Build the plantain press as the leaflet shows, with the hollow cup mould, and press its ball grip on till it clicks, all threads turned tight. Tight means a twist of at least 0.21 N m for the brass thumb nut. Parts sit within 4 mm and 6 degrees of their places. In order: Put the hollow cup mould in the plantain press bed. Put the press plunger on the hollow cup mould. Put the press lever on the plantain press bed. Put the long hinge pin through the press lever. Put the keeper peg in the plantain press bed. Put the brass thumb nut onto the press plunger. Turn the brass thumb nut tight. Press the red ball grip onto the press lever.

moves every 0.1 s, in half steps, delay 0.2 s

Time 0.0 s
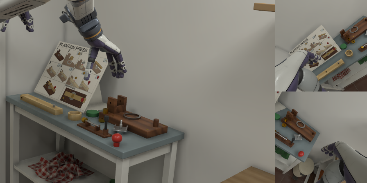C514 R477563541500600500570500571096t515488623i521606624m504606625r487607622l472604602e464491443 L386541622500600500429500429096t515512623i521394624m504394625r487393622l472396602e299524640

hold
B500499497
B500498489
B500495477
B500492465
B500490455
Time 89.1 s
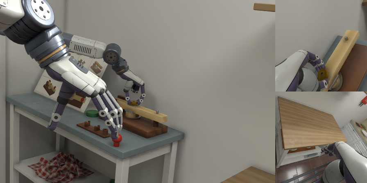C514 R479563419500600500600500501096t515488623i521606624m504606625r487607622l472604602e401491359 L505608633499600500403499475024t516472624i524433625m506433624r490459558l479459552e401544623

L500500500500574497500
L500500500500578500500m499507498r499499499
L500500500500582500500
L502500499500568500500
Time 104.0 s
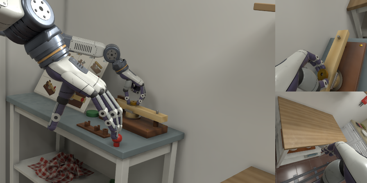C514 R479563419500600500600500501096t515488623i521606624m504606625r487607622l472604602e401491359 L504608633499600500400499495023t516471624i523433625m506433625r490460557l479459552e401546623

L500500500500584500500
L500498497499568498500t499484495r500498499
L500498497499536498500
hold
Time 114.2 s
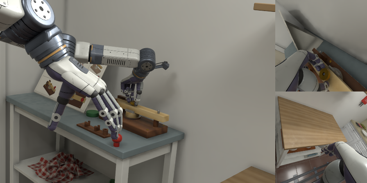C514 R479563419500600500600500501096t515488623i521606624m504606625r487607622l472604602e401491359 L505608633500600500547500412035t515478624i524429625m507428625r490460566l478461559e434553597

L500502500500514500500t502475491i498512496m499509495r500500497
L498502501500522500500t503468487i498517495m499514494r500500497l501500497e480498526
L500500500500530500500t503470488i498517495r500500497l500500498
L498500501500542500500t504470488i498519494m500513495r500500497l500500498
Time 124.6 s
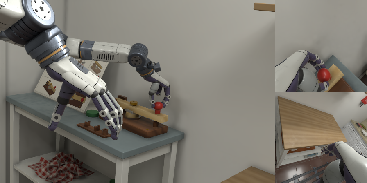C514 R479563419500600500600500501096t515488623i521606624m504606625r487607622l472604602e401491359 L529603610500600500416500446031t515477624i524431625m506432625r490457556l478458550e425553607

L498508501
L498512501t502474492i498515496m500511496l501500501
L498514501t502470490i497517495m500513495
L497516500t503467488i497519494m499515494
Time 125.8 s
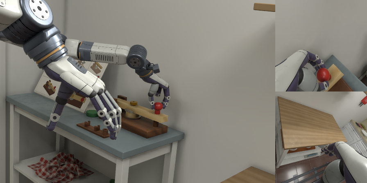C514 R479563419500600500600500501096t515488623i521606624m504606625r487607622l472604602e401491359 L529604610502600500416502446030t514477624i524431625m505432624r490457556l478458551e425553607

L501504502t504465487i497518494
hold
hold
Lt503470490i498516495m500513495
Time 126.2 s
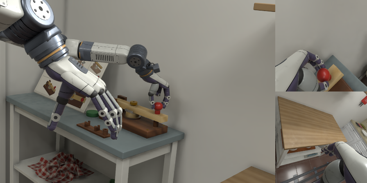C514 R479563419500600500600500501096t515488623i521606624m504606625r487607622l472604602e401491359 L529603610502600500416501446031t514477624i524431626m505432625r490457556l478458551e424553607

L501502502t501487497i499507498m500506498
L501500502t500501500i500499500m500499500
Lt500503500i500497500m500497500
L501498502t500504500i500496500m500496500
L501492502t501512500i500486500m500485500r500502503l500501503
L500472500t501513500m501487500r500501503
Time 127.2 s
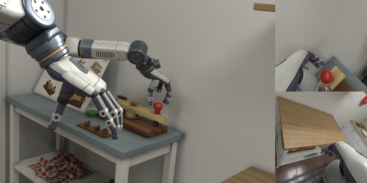C514 R479563419500600500600500501096t515488623i521606624m504606625r487607622l472604602e401491359 L529598610502600500416502446061t515492624i524416626m506416625r490458560l478460555e424551608

L379480529498490501500r500500502e396460567
L373494528500492503500
L373498528500492503500r500501501l501500501
L373498528500492503500r500501501
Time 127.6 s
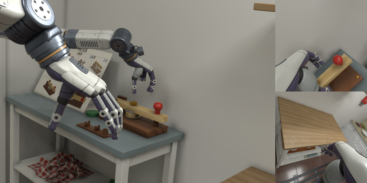C514 R479563419500600500600500501096t515488623i521606624m504606625r487607622l472604602e401491359 L509590615502600500419502441061t515491624i524416626m506416625r490459564l478461558e407546621

L376496528498492501500
L375496527498492501500r500501501
L373498528500492503500
L376500528500492503500
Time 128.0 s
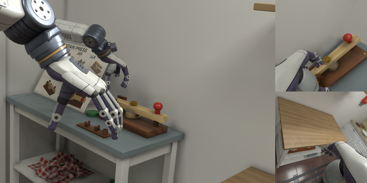C514 R479563419500600500600500501096t515488623i521606624m504606625r487607622l472604602e401491359 L483589620501600501422501437061t515491624i524416626m506416625r490459565l479461559e383532629

L385504526497492503500
L411510519497494503500e436436481
L438514514498496501500
L467512508
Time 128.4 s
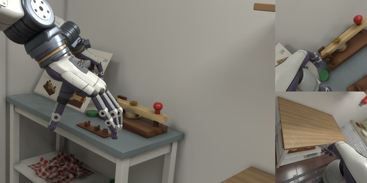C514 R479563419500600500600500501096t515488623i521606624m504606625r487607622l472604602e401491359 L457589626501600500426501432061t515491624i524416626m506416625r490460566l479461559e363510628

hold
hold
hold
hold
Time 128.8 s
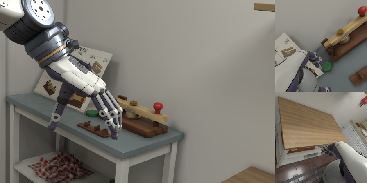C514 R479563419500600500600500501096t515488623i521606624m504606625r487607622l472604602e401491359 L448591628500600500428500431061t515491624i524416626m506416625r490460566l479461559e357504626

hold
hold
hold
hold
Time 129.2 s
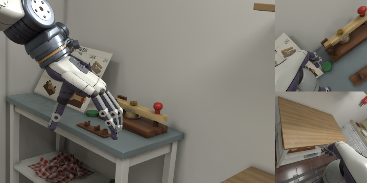C514 R479563419500600500600500501096t515488623i521606624m504606625r487607622l472604602e401491359 L448591628500600500428500431061t515491624i524416626m506416625r490460566l479461559e357505626

hold
hold
hold
hold
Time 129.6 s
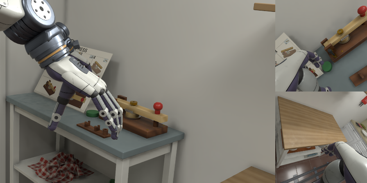C514 R479563419500600500600500501096t515488623i521606624m504606625r487607622l472604602e401491359 L448591628500600500428500431061t515491624i524416626m506416625r490460566l479461559e357505626

done
